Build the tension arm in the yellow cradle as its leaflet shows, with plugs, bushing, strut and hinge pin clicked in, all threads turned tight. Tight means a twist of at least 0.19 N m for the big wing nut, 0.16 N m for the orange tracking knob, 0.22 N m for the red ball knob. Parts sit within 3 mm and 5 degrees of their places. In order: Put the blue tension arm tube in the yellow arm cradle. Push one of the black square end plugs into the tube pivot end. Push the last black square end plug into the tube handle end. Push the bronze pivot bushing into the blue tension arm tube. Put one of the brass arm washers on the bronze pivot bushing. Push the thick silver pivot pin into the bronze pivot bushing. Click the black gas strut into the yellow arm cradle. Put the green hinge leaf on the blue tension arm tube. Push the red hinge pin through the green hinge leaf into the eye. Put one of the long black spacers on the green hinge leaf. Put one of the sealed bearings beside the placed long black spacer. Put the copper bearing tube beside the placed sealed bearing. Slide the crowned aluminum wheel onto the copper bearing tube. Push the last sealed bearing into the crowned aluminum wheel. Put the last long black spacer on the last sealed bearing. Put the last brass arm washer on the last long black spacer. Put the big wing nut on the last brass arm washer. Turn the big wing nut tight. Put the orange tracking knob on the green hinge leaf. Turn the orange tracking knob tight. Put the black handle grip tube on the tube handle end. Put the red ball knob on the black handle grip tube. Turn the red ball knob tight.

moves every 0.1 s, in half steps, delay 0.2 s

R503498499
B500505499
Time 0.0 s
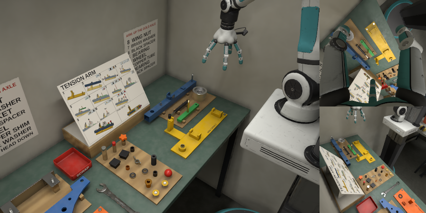C538 R577645537500600500439500421158t500410647i585472647m553573647r447573647l415472647e613531457

B500517497
B501532495
B501541494
B501542495
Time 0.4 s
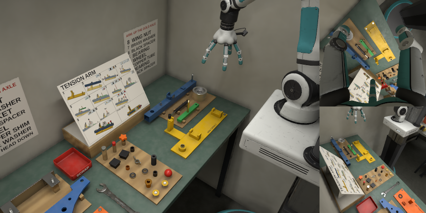C538 R575645534500600499438499421158t500410647i585472647m553573647r447573647l415472647e611531455

B501533496
B500518497
hold
hold
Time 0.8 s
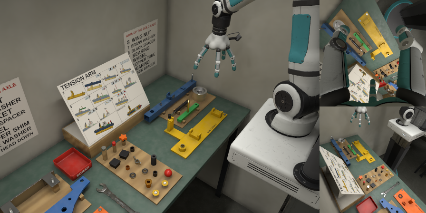C538 R564645520501600500437501422158t500410647i585472647m553573647r447573647l415472647e601531442

hold
hold
hold
hold
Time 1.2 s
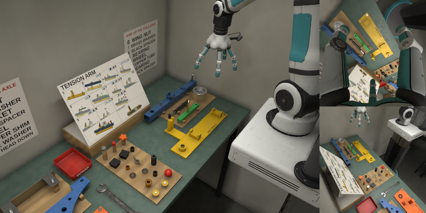C538 R566645522500600500437500422158t500410647i585472647m553573647r447573647l415472647e600531441

hold
hold
R503500499
R503510499e500512500
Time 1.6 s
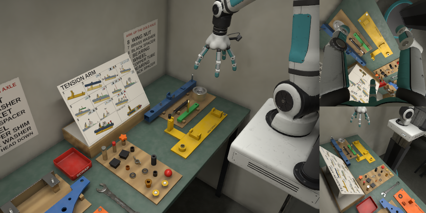C538 R566645521500600500437500422158t500410647i585472647m553573647r447573647l415472647e600531441

R503526499e500528500
R503540499e499540502
R501542498e499542502
R501536498e501540498
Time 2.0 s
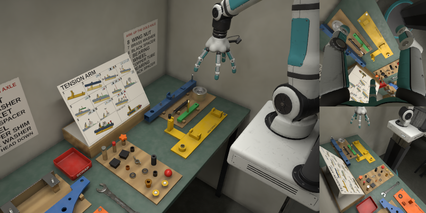C538 R566649521500600500437500422158t500410647i585472647m553573647r447573647l415472647e600533441

R503520499e502528496
hold
hold
hold
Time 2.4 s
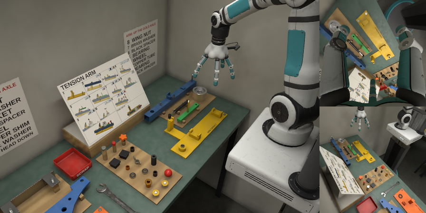C538 R566656521500600500437500422158t500410647i585472647m553573647r447573647l415472647e600542441

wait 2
Ri501500499l499500499
Ri508498496l492498496
Ri516495491l484495491
Ri523492486l477492486
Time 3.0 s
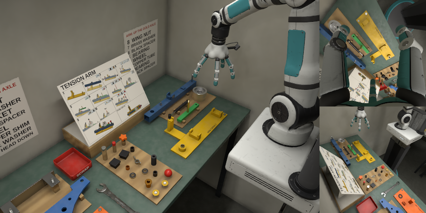C538 R566656521500600500437500422158t500410647i586472647m553573647r447573647l414472647e600542441

Ri517494489l483494489
Ri512496490l488496490
hold
hold
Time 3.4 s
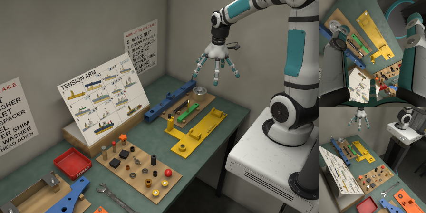C538 R566656521500600500437500422158t500410647i607465634m553573647r447573647l393465634e600542441

hold
R492510508500508500500t500503500m498498500r502498500
R483522519500518500500t500507500m496495500r504495500
R474538530500530500500t500509500m495493500r505493500
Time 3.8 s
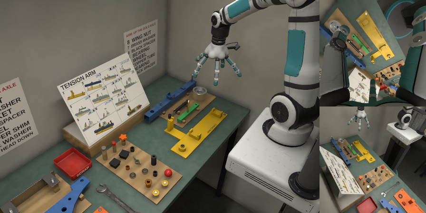C538 R566656521500600500437500422158t500410647i612463629m553573647r447573647l388463629e600542441

R463548541500540500500t500510500m494492500r506492500
R456558549500546500500t500509500m494491500r506491500
R454562552502550501500t500507500m494491500r506491500
R454564552502552501500t500505500m494491500r506491500
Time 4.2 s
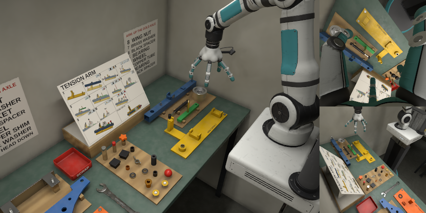C538 R560664528501600499422500438144t500420647i613463629m547565647r453565647l387463629e595546451

R452562552502552501500t500505500m494491500r506491500
R452562552502552501500t500506500m493491500r507491500
R454564552501552503500t500507500m493491500r507491500
R454564552501552503500t500508500m493491500r507491500
